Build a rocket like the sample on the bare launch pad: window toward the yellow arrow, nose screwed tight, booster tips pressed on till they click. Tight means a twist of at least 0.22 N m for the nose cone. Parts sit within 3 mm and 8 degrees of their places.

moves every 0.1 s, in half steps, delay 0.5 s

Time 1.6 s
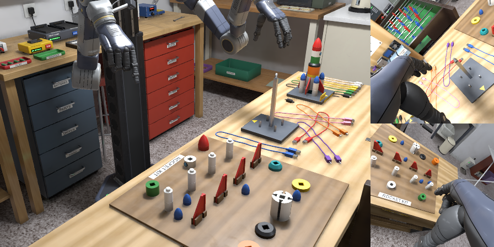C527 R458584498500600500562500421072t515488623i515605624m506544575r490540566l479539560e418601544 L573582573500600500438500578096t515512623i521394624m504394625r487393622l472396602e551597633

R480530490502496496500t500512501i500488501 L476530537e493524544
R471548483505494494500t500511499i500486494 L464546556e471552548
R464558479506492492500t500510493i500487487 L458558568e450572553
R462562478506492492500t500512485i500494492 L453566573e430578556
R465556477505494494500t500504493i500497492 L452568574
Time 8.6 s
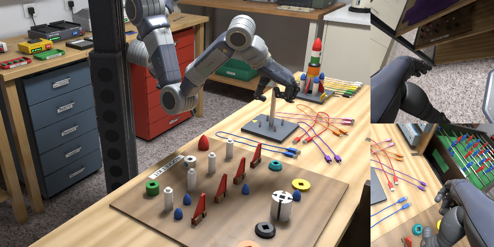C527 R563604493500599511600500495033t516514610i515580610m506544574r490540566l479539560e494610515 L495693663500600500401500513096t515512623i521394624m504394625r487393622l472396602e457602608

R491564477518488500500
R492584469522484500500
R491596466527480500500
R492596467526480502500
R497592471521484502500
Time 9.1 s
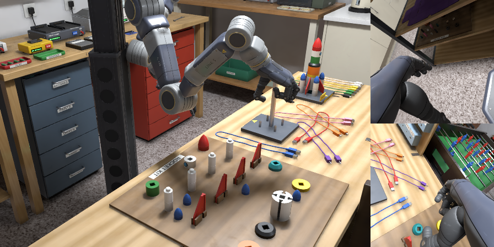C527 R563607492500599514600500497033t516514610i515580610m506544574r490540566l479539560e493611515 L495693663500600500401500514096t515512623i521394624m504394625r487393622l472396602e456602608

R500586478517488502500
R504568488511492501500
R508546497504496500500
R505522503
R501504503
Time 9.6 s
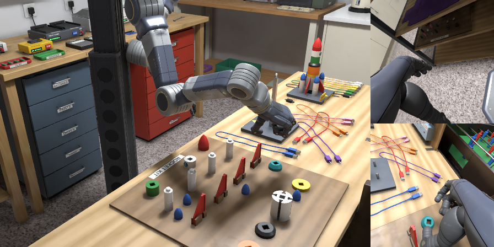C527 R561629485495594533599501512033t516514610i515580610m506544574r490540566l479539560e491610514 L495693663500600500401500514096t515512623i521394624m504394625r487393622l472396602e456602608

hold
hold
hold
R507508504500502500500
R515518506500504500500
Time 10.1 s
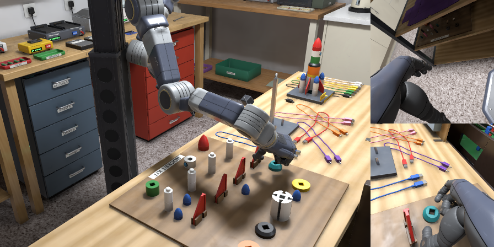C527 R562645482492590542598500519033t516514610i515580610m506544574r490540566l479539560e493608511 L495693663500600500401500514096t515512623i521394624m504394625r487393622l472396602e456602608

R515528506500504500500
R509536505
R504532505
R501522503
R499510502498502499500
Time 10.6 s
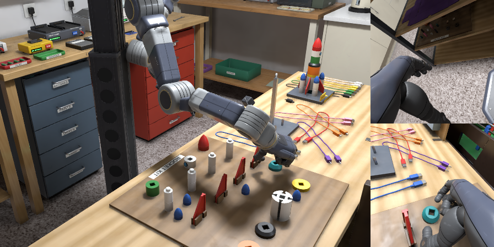C527 R563646482492591542598500518033t516514610i515580610m506544574r490540566l479539560e493608511 L495693663500600500401500514096t515512623i521394624m504394625r487393622l472396602e456602608

Rt499500500
hold
hold
hold
R496500503t500509497i501492497
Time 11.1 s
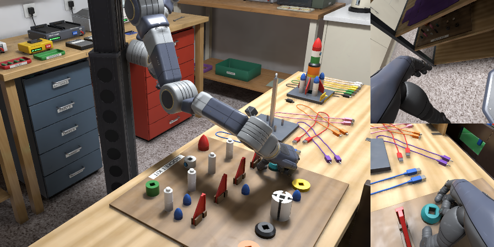C527 R566653482493590542599500516033t516513609i515580610m506544574r490540566l479539560e495607511 L495693663500600500401500514096t515512623i521394624m504394625r487393622l472396602e456602608

R497498501t501512497i502488497
Rt501511498
Rt500501499i500500499l500500499
Rt500501499i500500499m500500497r500500497l500500498
Rl501500497
Rt500503499i500497499m500500497r500500497
Rm500500497r500500497l501501497
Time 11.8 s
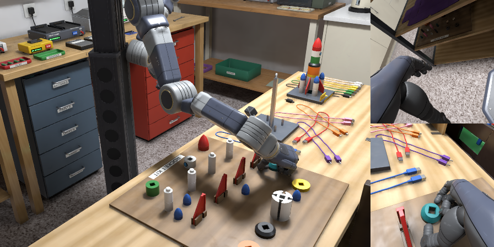C527 R566654482493591542599500516023t516520607i516573608m506544574r490540566l479539560e494608512 L495693663500600500401500514096t515512623i521394624m504394625r487393622l472396602e456602608

Ri500497500m500500497r500500497
R498494504m500500497
R500474504m500500497r500501498l500501498
R500452509500498500500i501496499
R505428525500492500500
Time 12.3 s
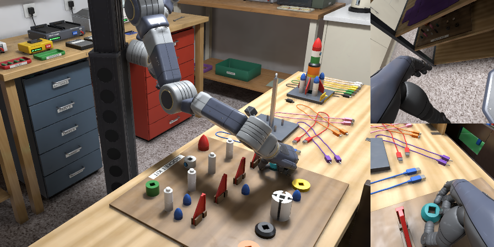C527 R566654482493591542599500516021t516522606i517572607m506544571r490540563l479539557e494608512 L495693663500600500401500514096t515512623i521394624m504394625r487393622l472396602e456602608

R512414547500486500500
R519414567500482500500
R524422580502478501500
R525428587502476501500
R525428587500474500500e528486503
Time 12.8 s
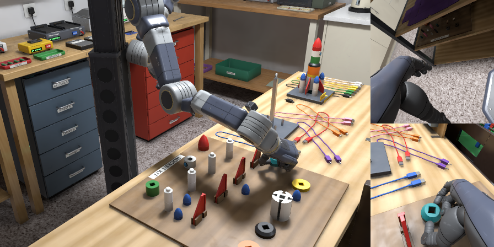C527 R566648483493591541599500516021t516522606i517572608m506544567r491541560l479541554e494608512 L495693663500600500401500514096t515512623i521394624m504394625r487393622l472396602e456602608

R525428587500474500500
R525428585502476501500
R524430584502476501500
R522434579500478500500
R517448563500482500500
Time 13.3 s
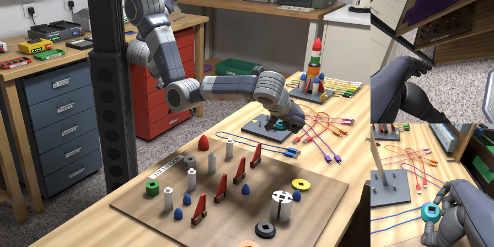C527 R571627500486591540594500533021t516522606i517572608m506544566r491541559l479541553e499607514 L495693664500600500401500514096t515512623i521394624m504394625r487393622l472396602e456602608

R511464544503488499500e522482498
R503480524e508490493
hold
R499498502500500500500
hold
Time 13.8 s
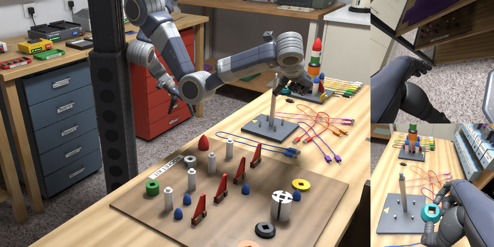C527 R578609522477591535584501554021t516522606i517571608m506544566r491541559l479541553e510601516 L495693663500600500401500514096t515512623i521394624m504394625r487393622l472396602e456602608

Rt501503500i500497499r499501499
hold
hold
R501490512500498500500e502492492
R507478526500494500500e508484489
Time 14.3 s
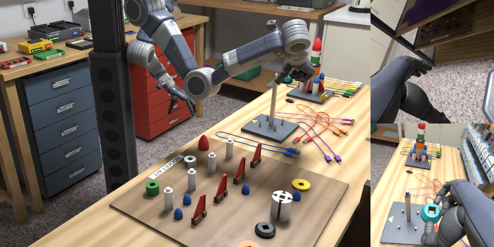C527 R580604528475591534581500558021t516522606i517571608m506544566r491541559l479541553e513599515 L495693663500600500401500514096t515512623i521394624m504394625r487393622l472396602e456602608

R511470540500490500500e516478490
R511472548500490500500e516478490
R501488541500492500500e505492496
R492506528
R493508514
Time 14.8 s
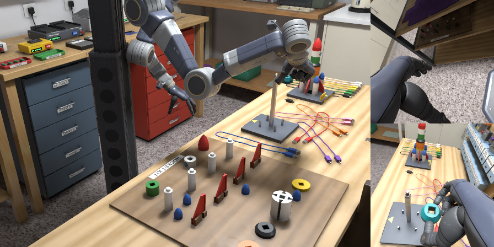C527 R580603529475590534581500559021t517522607i517571608m506544566r490542559l479541553e513598515 L495693663500600500401500514096t515512623i521394624m504394625r487393622l472396602e456602608

R495502506
hold
hold
hold
R485500515503500499500
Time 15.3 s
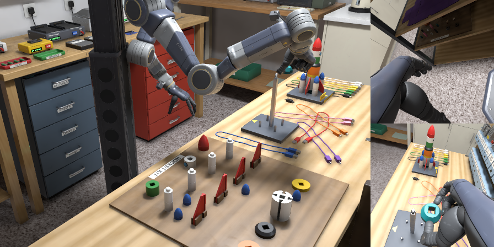C527 R582599539472590532576500565021t517522607i517571608m506544566r490542559l479541553e515595513 L495693664500600500401500514096t515512623i521394624m504394625r487393622l472396602e456602608

R474504529504500500500e480520503
R473512531505500503500e475520496
R479518523e479518498
R489524512e484516505
R495524504
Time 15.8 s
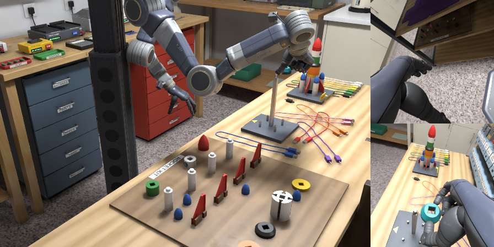C527 R581600540472590533576500565021t517522607i517571608m506544566r490542559l479541553e514596514 L495693663500600500401500514096t515512623i521394624m504394625r487393622l472396602e456602608

R497522501
R497522501
R499528502
R499536502
R499546502497502496500
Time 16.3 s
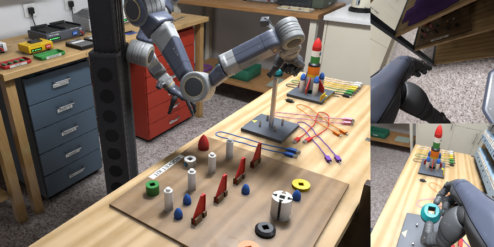C527 R576604545471589535576499565021t517522607i517571608m506544566r490542559l479541553e509601514 L495693663500600500401500514096t515512623i521394624m504394625r487393622l472396602e456602608

R497554501
R497554501497500496500
R499556502496500498500
R498556504496500498500
R498556504
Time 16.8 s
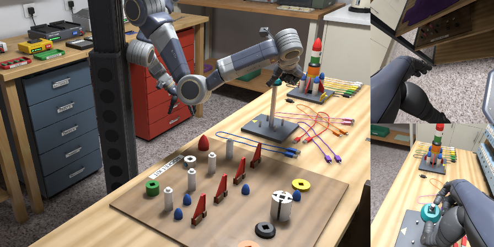C527 R576613545472589535576499565021t517522607i517571608m506544566r490542559l479541553e507604516 L495693664500600500401500514096t515512623i521394624m504394625r487393622l472396602e456602608

R497554501r500500501
R497556501t499503499m500500501l500500501
R499556502
R499554502501500498500r500500501
R497546501505500494500
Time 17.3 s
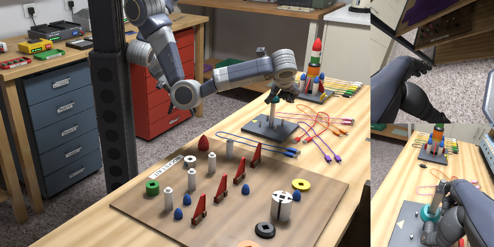C527 R576628545473591533577499564021t517522607i517571607m506544566r490542559l479541553e501609519 L495693663500600500401500514096t515512623i521394624m504394625r487393622l472396602e456602608

R497540501508500489500
R499528502507500490500
R499518502
R499508502
hold
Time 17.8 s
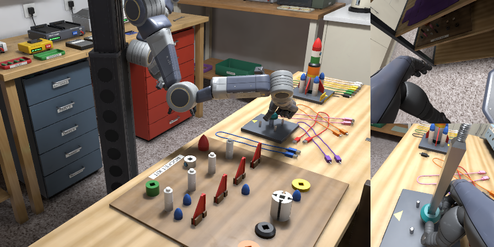C527 R576644545474591534577498564021t516522607i517571607m506544567r490542560l478541554e498612522 L495693664500600500401500514096t515512623i521394624m504394625r487393622l472396602e456602608

hold
hold
hold
Rt500502500i500499500
Rt499500500i500499500
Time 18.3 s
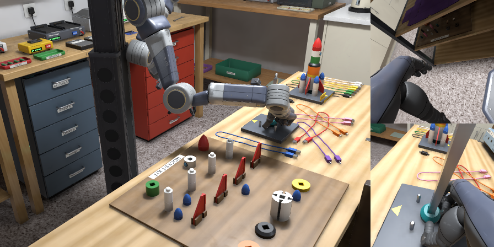C527 R576649545479590538576491564021t517522607i517571607m506544567r490542560l478541554e496614524 L495693663500600500401500514096t515512623i521394624m504394625r487393622l472396602e456602608

Rt500498500i500502500
R499498502t500497500i500503500
R500484500t499496500i499505500
R505468494t499495501i499506501m500500502r500500501l500499501e508490484
R522456475m500500504r500499503l500500502
R537452456m500500505r500498503l500500502
R546448447i500501500m500500504r500499503
R547450444m500500503r500500502l500500502
R547450445r500500502
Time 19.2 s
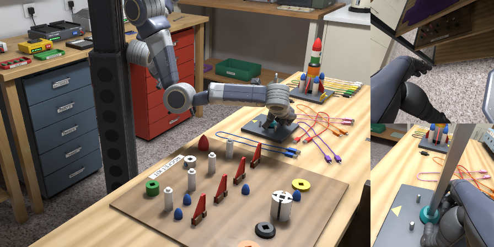C527 R577648545479590538576491564025t516519607i517574608m506544567r490542560l478541554e496614524 L495693664500600500401500514096t515512623i521394624m504394625r487393622l472396602e456602608

R541454451r500500502
R531464462
R520476474l501499502
R510488489
Rl501499501
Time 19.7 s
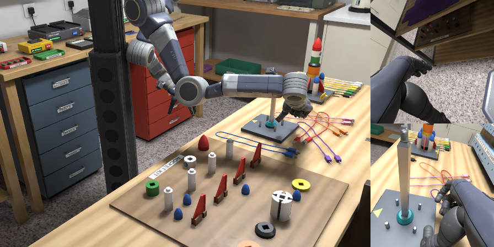C527 R586636534479590538576491564031t515515608i516579608m506544573r490540564l478541557e507604516 L495693663500600500401500514096t515512623i521394624m504394625r487393622l472396602e456602608

hold
hold
hold
hold
R497498501
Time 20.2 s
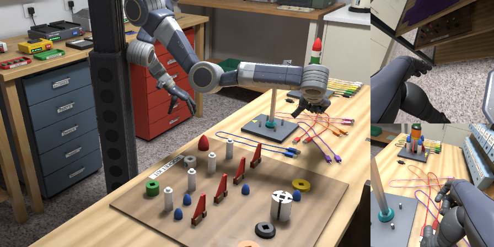C527 R594628524479590538576491564031t515515608i516579608m506544574r490540566l479540560e516592511 L495693663500600500401500514096t515512623i521394624m504394625r487393622l472396602e456602608

Rt501498503i499503505
Rt502491511i498511513
Rt500482515i499520515
Rt500477511i501521508
Rt499483504i502513502
hold
Rt499497499i500501500
Rt499498500
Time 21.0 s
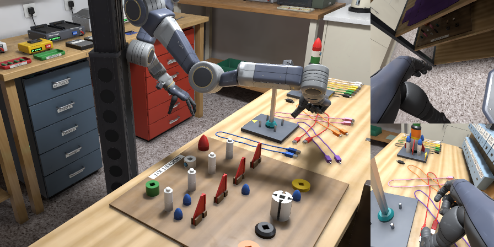C527 R594628524479590538576491564041t517509616i514588619m506544574r490540566l479539560e516593511 L495693663500600500401500514096t515512623i521394624m504394625r487393622l472396602e456602608

hold
hold
hold
hold
hold
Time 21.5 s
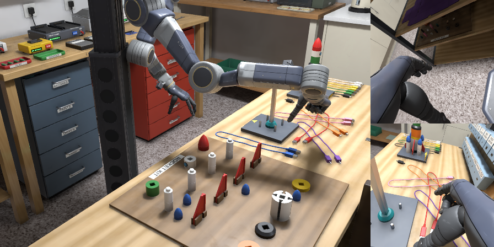C527 R594628524479590538576491564072t515487623i515605624m506544574r490540566l479539560e516593511 L495693663500600500401500514096t515512623i521394624m504394625r487393622l472396602e456602608

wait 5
R491498486500508500500t500505501i500496501
R483498468497516501500t500515502i500485502
R471498447497524501500t500516501i500484501
R465496432499530502500t500513500i500487500
R461496423499534502500t500510500i500496500
R462496422499536502500t500505500i500494500r500500499
R462498422499536502500t500504500i500496500r500501500
R461498423499534502500t500504500i500495500r500500499e456514486
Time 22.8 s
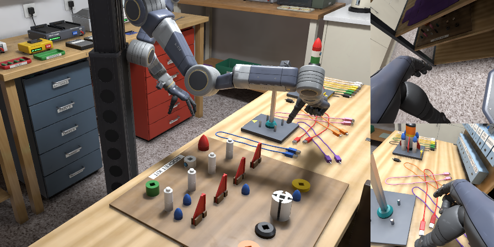C527 R592628519481591538581492558057t515497625i515595626m506544574r490540566l479539560e513595510 L495693664500600500401500514096t515512623i521394624m504394625r487393622l472396602e456602608

R461496423499534502500t500501500i500499500r500500501e457510487
R461496423498536504500
R461496423496536503500i500501500
R461498423499534502500
R461498423499534502500
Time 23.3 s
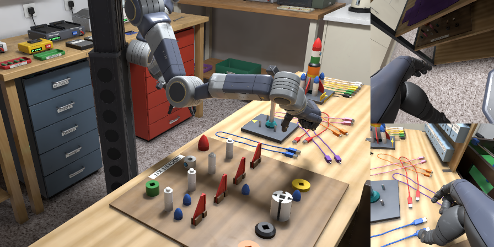C527 R582628498493590542596494529039t515510624i515583625m506544574r490540566l479539560e500601507 L495693663500600500401500514096t515512623i521394624m504394625r487393622l472396602e456602608

R462496422499536502500
R461496423499536502500
R461496423499536502500
R461496423498534504500
R461496423498534504500
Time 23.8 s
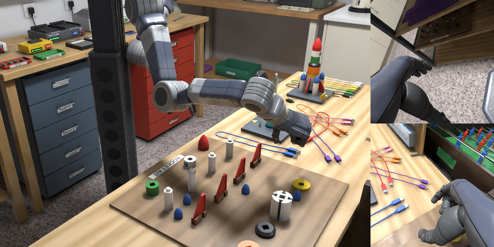C527 R572627477506591542600496496038t515511625i515583625m506544574r490540567l479539560e490604504 L495693663500600500401500514096t515512623i521394624m504394625r487393622l472396602e456602608

R461496423501536503500e481492484
R463498424501536503500
R465504425499534502500
R471510431499532502500
R486520450499522502500
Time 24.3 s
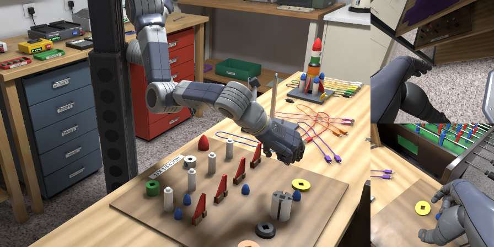C527 R562627455517591537593498463038t515511625i515583625m506544574r490540567l479539560e485604502 L495693663500600500401500514096t515512623i521394624m504394625r487393622l472396602e456602608

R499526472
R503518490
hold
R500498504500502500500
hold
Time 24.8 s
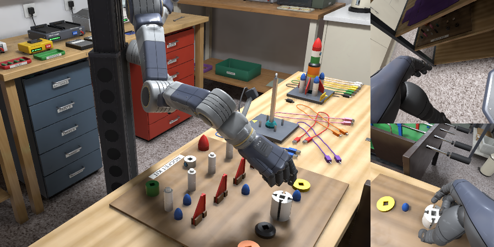C527 R553629434526591532577500436038t515511625i515583625m506544574r490540567l479539560e481602498 L495693663500600500401500514096t515512623i521394624m504394625r487393622l472396602e456602608

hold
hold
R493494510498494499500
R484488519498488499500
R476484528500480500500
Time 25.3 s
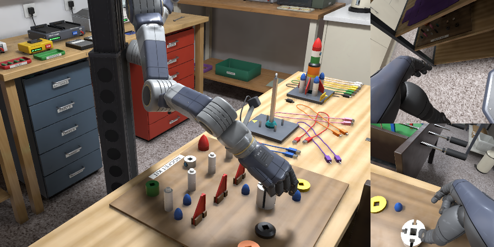C527 R554632432526591531575501434038t515511625i515583625m506544574r490540567l479539560e482601498 L495693663500600500401500514096t515512623i521394624m504394625r487393622l472396602e456602608

R471482534500474500500
R472486537500472500500
R477494535500474500500
R489510521502482501500
R500520509
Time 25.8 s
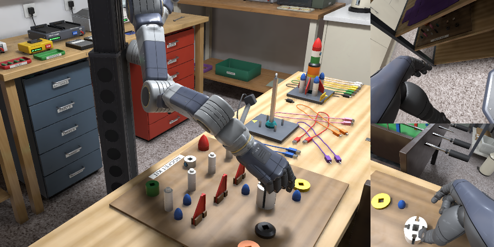C527 R552631434525592532579500439038t515511625i515583625m506544574r490540567l479539560e481601498 L495693663500600500401500514096t515512623i521394624m504394625r487393622l472396602e456602608

R504514502500496500500
hold
hold
R498498504
hold
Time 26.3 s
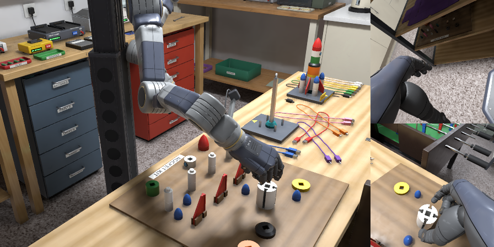C527 R547631442517591537590500457038t515511625i515583625m506544574r490540567l479539560e479602499 L495693663500600500401500514096t515512623i521394624m504394625r487393622l472396602e456602608

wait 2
R505506498
R514514494
R514526494
R510534498
R502530501
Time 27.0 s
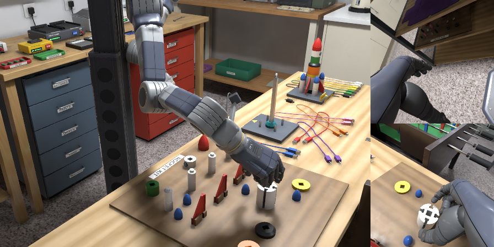C527 R547632442517592537591500458038t515511625i515583625m506544574r490540567l479539560e479602499 L495693663500600500401500514096t515512623i521394624m504394625r487393622l472396602e456602608

R499518502
R499508502
hold
hold
hold
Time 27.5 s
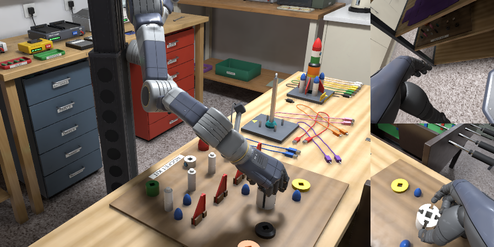C527 R550639441517591537591501458038t515511625i515583625m506544574r490540567l479539560e481601498 L495693663500600500401500514096t515512623i521394624m504394625r487393622l472396602e456602608

hold
Rt500508500i500492500
Rt500512500i500488500
Rt500511500i500489500
Rt500502499i500497499r500500499
Rt500507499i501493499m500500498r500500497l500500498
Rt501512497i502487497m500500497
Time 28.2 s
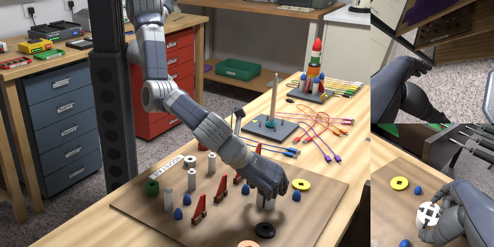C527 R550641441517592537591500458038t515511625i515583625m506544574r490540567l479539560e482602498 L495693663500600500401500514096t515512623i521394624m504394625r487393622l472396602e456602608

Rt501513498m500500497r500500497l501500497
R498494504t501515497i501485497m500500497r500500497
R498474504i501486498m500500497r500500497l501501498
R499452506m500500497r500500497l500500498
R503432529500502500500m500500497r500500497l500500498e488506505
R508422558501504498500
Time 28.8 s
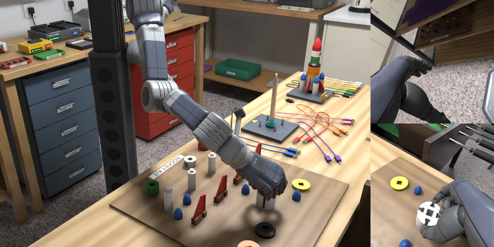C527 R550641441517592537591500458026t515518624i516575625m506544572r490540564l479539558e482602498 L495693663500600500401500514096t515512623i521394624m504394625r487393622l472396602e456602608

R511430582501506498500m500500497r500501497l500501498
R515444596500506500500
R516452603502506501500m500500497l500501498
R516450603502506501500
R517450601502506501500t502514498m500501498r499501499l500501499
